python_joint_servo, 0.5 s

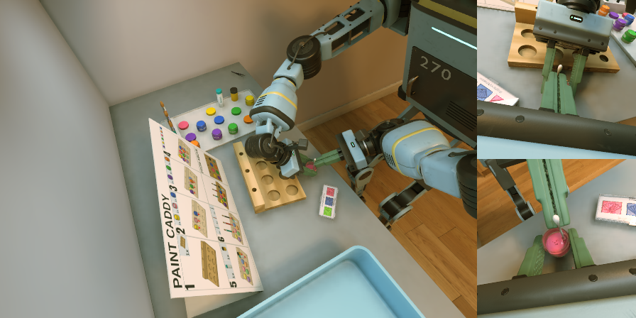R joints 97 10 -94 48 -57 98 -122, 468 -54 20, -71 27 -65, 36 93 -1, 35. L joints 112 5 -129 118 3 -85 -58, 458 -39 59, 84 -31 -44, -35 -94 0, 1. Torso joints 412. Base. Camera 818 269 683, -19 -56 -80, -90 43 -8
right.servo_j([1.694, 0.168, -1.641, 0.841, -0.996, 1.718, -2.123])
right.gripper.move(0.035)
left.servo_j([1.952, 0.089, -2.243, 2.059, 0.053, -1.488, -1.005])
left.gripper.move(0.001)
torso.move(0.412)
base.move(0.000, 0.000, 0.000)

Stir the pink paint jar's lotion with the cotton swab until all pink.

right.servo_j([1.696, 0.172, -1.641, 0.849, -0.996, 1.717, -2.118])
right.gripper.move(0.031)
left.servo_j([1.957, 0.078, -2.236, 2.027, 0.064, -1.463, -1.009])
left.gripper.move(0.000)
